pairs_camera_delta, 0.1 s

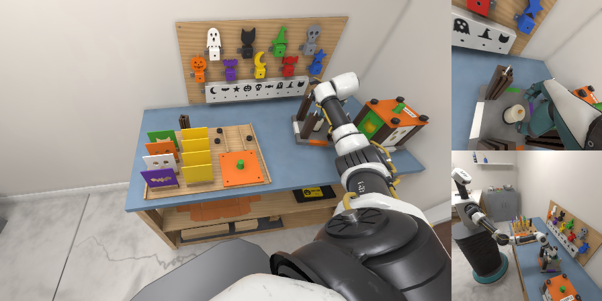R 433 -164 819, -4 63 78, 58 -62 53, 50, tips 15 14 125, 23 80 126, 7 79 125, -10 40 65, -22 39 59. Base. Head -29 49. Camera 641, 1 -63 -78

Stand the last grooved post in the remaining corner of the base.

position x=-14 y=-31 z=-40 rotation rx=-0.1 ry=-0.8 rz=-0.1 grip=-1 thumb thumb_x=+0 thumb_y=+0 thumb_z=+0 index index_x=+0 index_y=+0 index_z=+0 middle middle_x=+0 middle_y=+1 middle_z=+0 ring ring_x=+0 ring_y=+0 ring_z=+0 little little_x=+0 little_y=+0 little_z=+0 | base forward=+0 left=+0 turn_left=+0.0 | head pan=-0.1 tilt=-0.2
